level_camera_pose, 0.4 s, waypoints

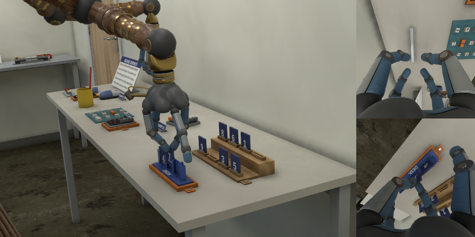R -53 418 1259, 1 100 1, 91 -1 42, 0, tips 0 -9 178, 117 0 177, 0 10 179, -117 0 177. L -123 350 2126, 0 100 0, -40 0 -92, 48, tips 0 34 179, 33 0 179, 0 -34 179, -33 0 179. Camera 514, -2 26 96, 100 7 0
R487605565501600501591499542000t500500500i500500500m500500500r500500500 L469588781500600500460500408048t500500500i500500500m500500500r500500500

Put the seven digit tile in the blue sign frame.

R487607565500600499591500542000t500515491m500477484 L469588782500600499461500408048
